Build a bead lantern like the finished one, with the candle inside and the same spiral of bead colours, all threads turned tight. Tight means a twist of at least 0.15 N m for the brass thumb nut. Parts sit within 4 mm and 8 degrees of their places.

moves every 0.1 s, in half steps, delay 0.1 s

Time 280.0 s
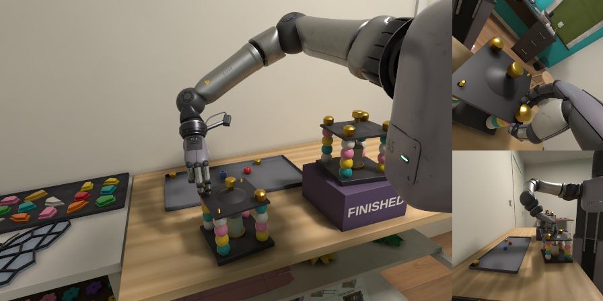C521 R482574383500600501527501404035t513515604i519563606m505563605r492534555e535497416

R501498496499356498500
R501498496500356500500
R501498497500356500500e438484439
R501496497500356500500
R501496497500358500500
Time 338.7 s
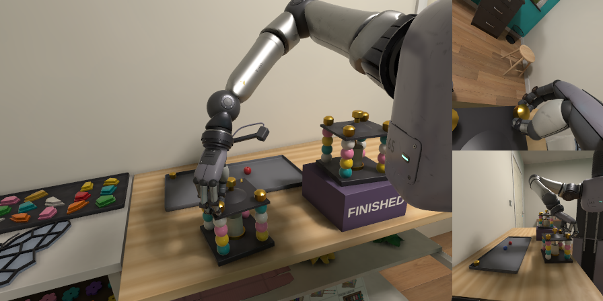C521 R490574361501600500446501416017t512524604i521554605m505553604r491536547e545482415

R503496497501540502500t500501500i500501500m500501500
R503498497501486502500t501500499i500503500m500503500e515524520
R503500497500438500500t501499499i500505500m500504500e537602572
R503500501500402500500t502499499i500505500m500505500
R501498504500378500500t502495500i500508500m500507501r500499502
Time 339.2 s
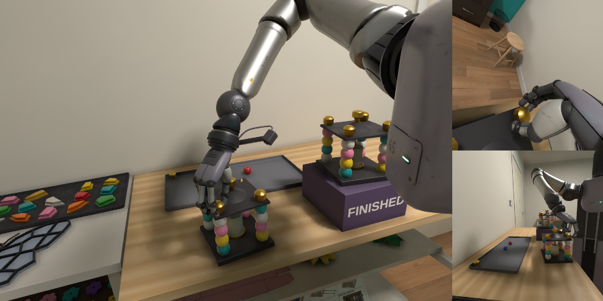C521 R491574361501600501454501411025t512520604i521558605m505557604r491536547e546486417

R499496503498364501500t501494501i500506500r500499504
R499496498498356501500t500495501i500503500r500499504
R501496496496352501500t500498501r500499505
R501496497497350499500i499500500r500499504
R501498497497350499500t500501500r500499504
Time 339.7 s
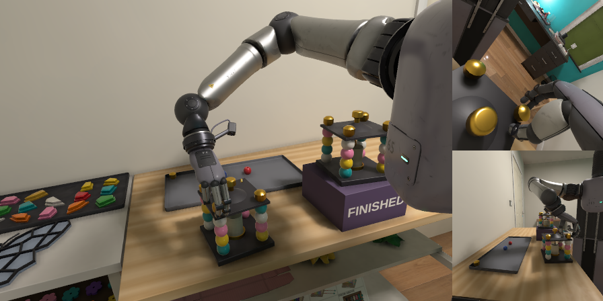C521 R490574361499600501548501413035t513515605i520563605m505562605r491534553e532497414

R501498497499350498500
R501498496500352500500
R501498497500352500500
R501498497500352500500e445480430
R501498497501352497500
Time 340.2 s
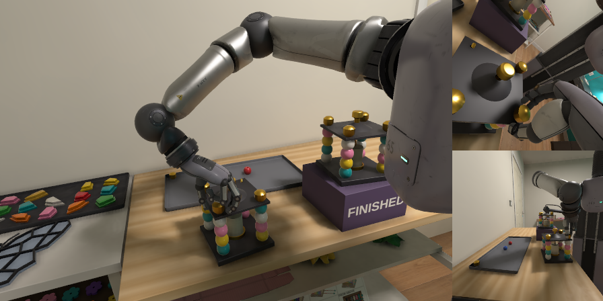C521 R490574361499600499600501499034t513516605i520563605m505562605r491533555e517496400

R501496497502352499500
R501498497502352499500
R501498497500352500500
R501498497500352500500
R501498497500352500500
